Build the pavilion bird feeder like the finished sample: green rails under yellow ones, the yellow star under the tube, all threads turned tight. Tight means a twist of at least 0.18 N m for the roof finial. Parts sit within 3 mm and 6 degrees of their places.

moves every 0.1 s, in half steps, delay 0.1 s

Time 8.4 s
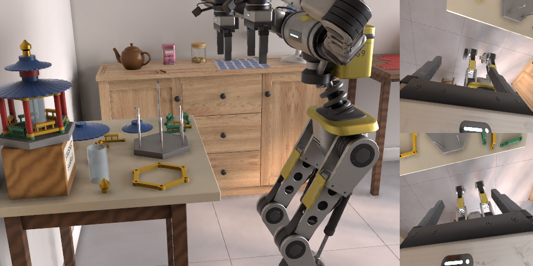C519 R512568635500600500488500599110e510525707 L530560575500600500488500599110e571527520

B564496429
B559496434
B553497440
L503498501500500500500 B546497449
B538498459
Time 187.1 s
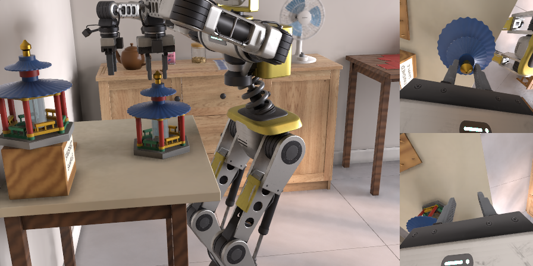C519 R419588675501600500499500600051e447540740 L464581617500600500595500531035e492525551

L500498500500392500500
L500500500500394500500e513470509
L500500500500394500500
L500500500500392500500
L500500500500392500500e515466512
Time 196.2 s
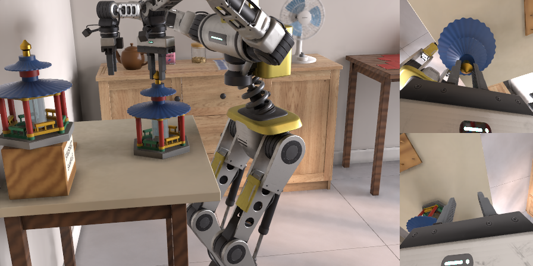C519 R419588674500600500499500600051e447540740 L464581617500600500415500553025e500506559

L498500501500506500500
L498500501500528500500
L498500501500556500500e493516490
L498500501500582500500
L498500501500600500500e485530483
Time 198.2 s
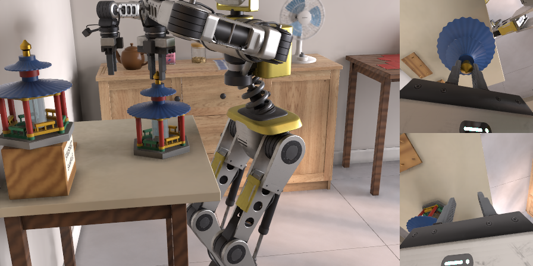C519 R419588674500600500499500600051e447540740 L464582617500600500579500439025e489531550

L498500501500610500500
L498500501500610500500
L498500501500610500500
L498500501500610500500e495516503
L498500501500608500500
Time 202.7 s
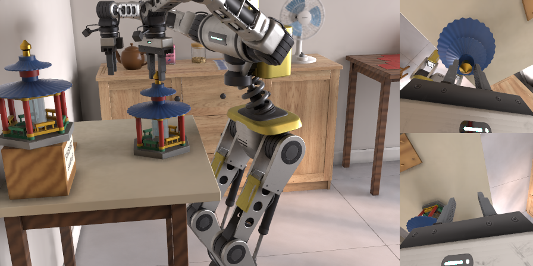C519 R419588675500600500499500600051e447540740 L464582617500600500426500567035e499508557

L500500500500490500500
hold
hold
L500500500500500500480
hold
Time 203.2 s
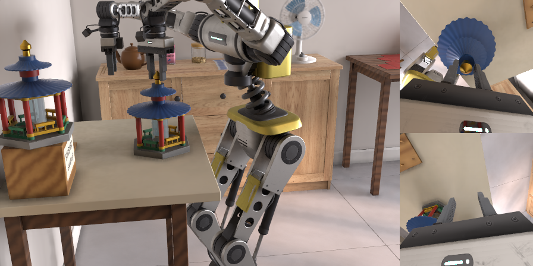C519 R419588674501600500499500600051e447540740 L464582617500600500421500561035e499507558

hold
hold
L498500501500506500500
L498500501500528500500
L498500501500554500500e493514490
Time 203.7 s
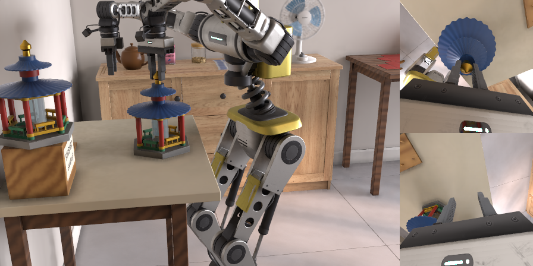C519 R419588674500600500499500600051e447540740 L464582617500600499423501564025e499507558

L498500501502580499500
L498500501502598499500e487528484
L498500501500606500500
L498500501500608500500
L498500501500608500500e486532487
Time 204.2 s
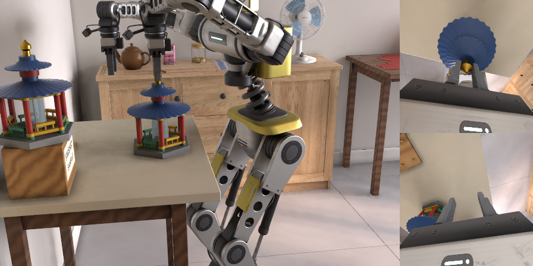C519 R419588674500600500499500600051e447540740 L464582617500600499495501600025e496514554

L498500501500608500500
L498500501502608499500
L498500501502608499500e490528489
L498500501500606500500
L498500501500606500500
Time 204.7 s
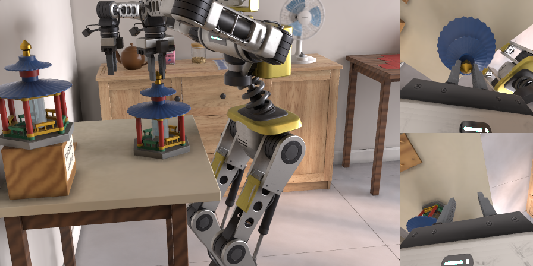C519 R419588674500600500499500600051e447540740 L464582617500600500581500558025e493522552

L498500501500608500500e492526493
L498500501502608499500
L498500501502608499500
L498500501500608500500e492524497
L498500501500608500500
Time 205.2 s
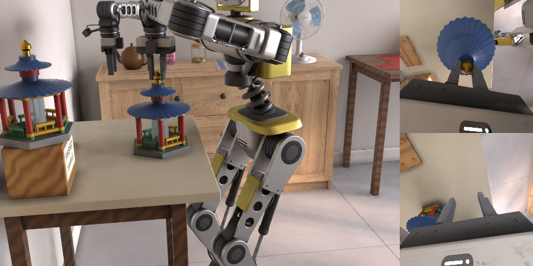C519 R419588674500600500499500600051e447540740 L464582617500600500593500463025e490530550

L498500501500606500500
L498500501500594500500e495518498
L498500501500582500500
L498500501500576500500
L498500501500576500500
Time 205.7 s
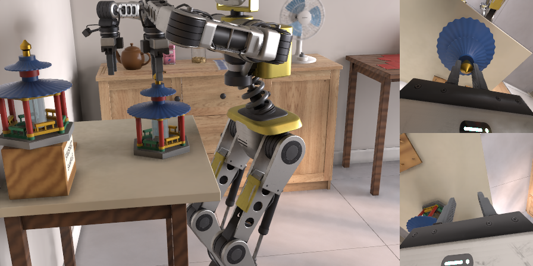C519 R419588674500600500499500600051e447540740 L464582617500600500532500405025e488535550

L498500501500576500500e497510499
L498500501500576500500
L498500501500576500500
L500500500502576499500
L500500500500576500500
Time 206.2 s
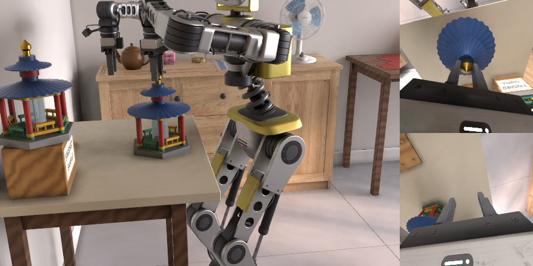C519 R419588674500600500499500600051e447540740 L463582617500600500465500406026e487539550

L500500500500572500500e498506501
L502500499500556500500
L502500499500538500500
L499500498500522500500
hold
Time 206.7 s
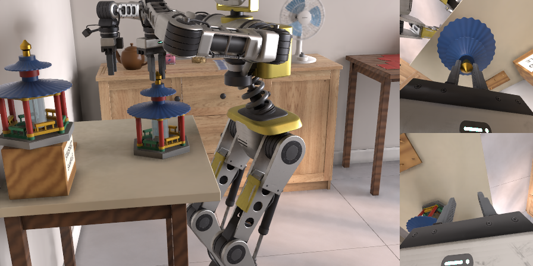C519 R419588675501600500499500600051e447540740 L464582617500600500425500434026e487541550

L500500500
hold
L500500500500500500510
hold
hold
hold
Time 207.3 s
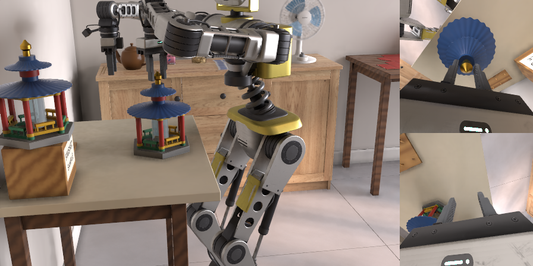C519 R419588674500600500499500600051e447540740 L464582617500600500423500436035e486541550

L500500500500496500500
L500500500500470500500
L500500500500440500500
L500500500500422500500
L500500500500412500500e505482497
L500500500500408500500
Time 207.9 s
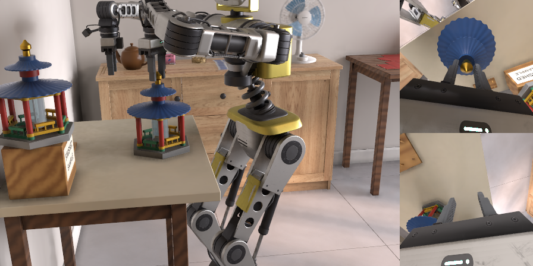C519 R419588674500600500499500600051e447540740 L464582617500600500453500412035e487540550

L500500500500408500500
L500500500500408500500
L500500500500410500500e506480499
L500500500500424500500
L500500500500440500500
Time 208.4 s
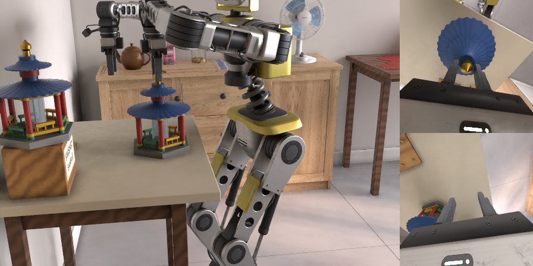C519 R419588674501600500499500600051e447540740 L464582617500600500536500407035e488535550

L500500500500460500500
L500500500500478500500
hold
hold
hold
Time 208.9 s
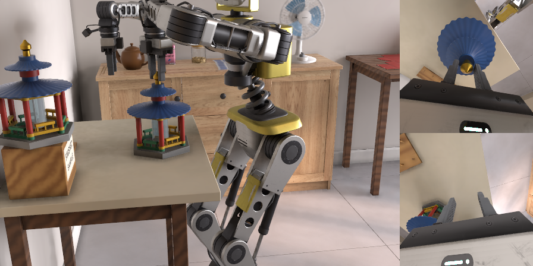C519 R419588675501600500499500600051e447540740 L464582617500600500564500423035e489533550

L500500500500500500480
hold
hold
hold
L498500501500514500500
L498500501500540500500
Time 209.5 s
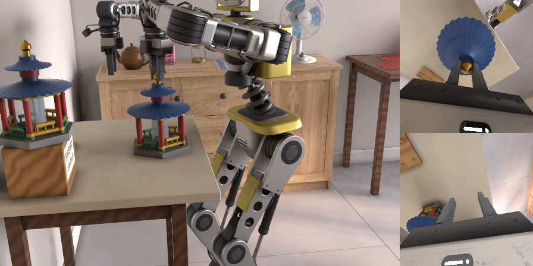C519 R419588674500600500499500600051e447540740 L464582617500600500564500423025e489534550

L498500501500560500500
L498500501500568500500e496508502
L501500502500570500500
L501500502501568502500
L500500500500568500500
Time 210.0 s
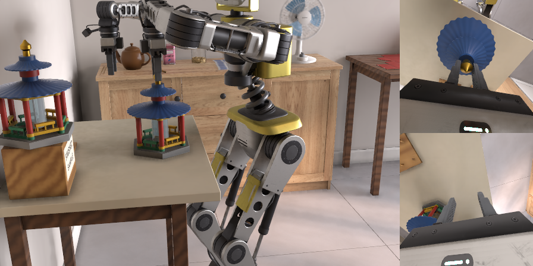C519 R419588674500600500499500600051e447540740 L464582617500600500520500402026e488536550

L498500501500568500500
L500500500500566500500e498506501
L500500500500568500500
L500500500500568500500
L500500500500566500500
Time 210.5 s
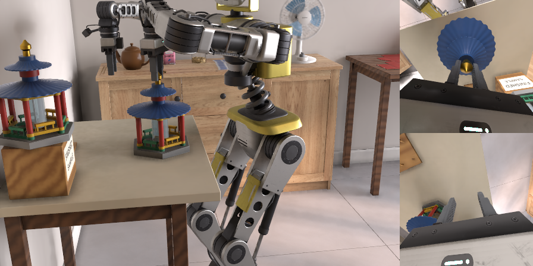C519 R419588675501600500499500600051e447540740 L464582617500600500460500408026e487539550

L500500500500558500500
L502500499500544500500
L500500500500526500500
L500500500500512500500
hold
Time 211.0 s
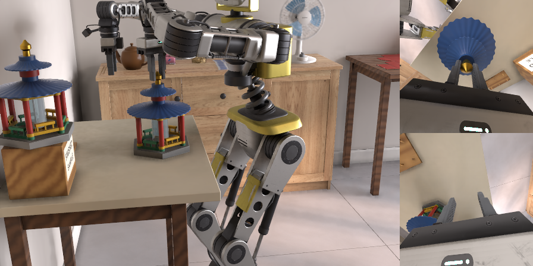C519 R419588674500600500499500600051e447540740 L464582617500600500425500434026e486542551

hold
L500500500500502500516
hold
hold
hold
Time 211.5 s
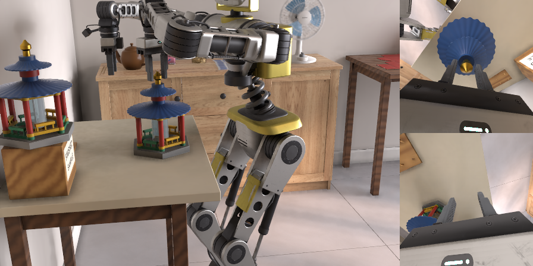C519 R419588675500600500499500600051e447540740 L464582617500600500423500436041e486542551

L500492500
L500478500
L501458497e505470502
L503440496500498500500e513446500
L512436480500488500500e527438486
L532446457500474500500e542454463
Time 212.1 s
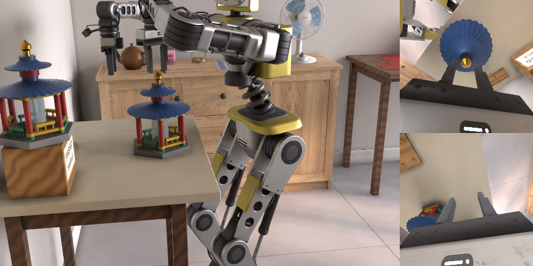C519 R419588674501600500499500600051e447540740 L464573617500600500424500436041e488535551

L547468434500458500500e553480442
L558496419502444499500e567498425
L560508416500438500500e579504422
L559504418499438498500e582504431
L554494425499450498500e583502442
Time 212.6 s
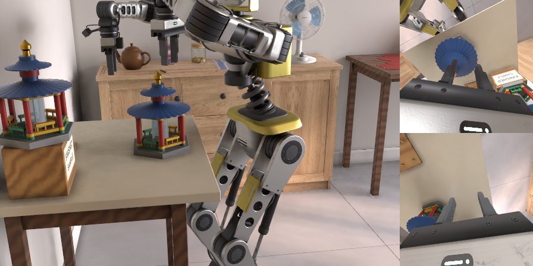C519 R419588674501600500499500600051e447540740 L476567599499600500456500410041e504530535

L547482434499468498500e585488455
L536480448499486498500e572482470
L523486466500496500500
L513494482
L505498493
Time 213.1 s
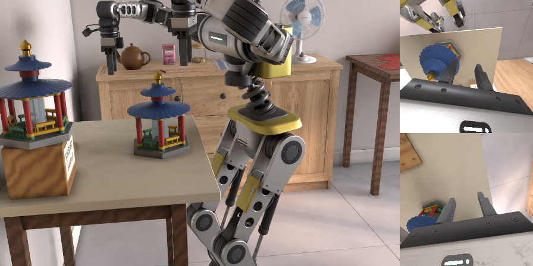C519 R419588674500600500499500600051e447540740 L488563584500600501481500402041e523528524

hold
hold
hold
hold
hold
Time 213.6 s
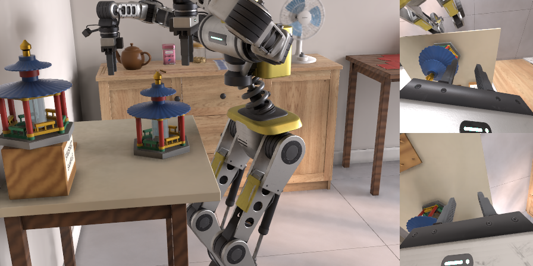C519 R419588675501600500499500600051e447540740 L488563583500600500481500402041e524528523

hold
hold
hold
hold
hold
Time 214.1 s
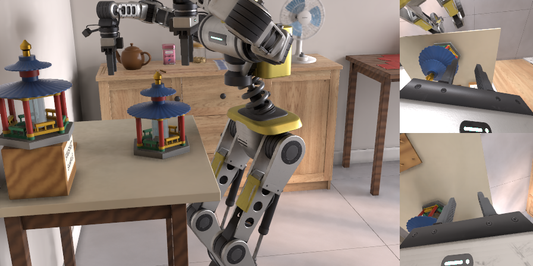C519 R419588674501600500499500600051e447540740 L488563583500600500481500402041e524528523

done
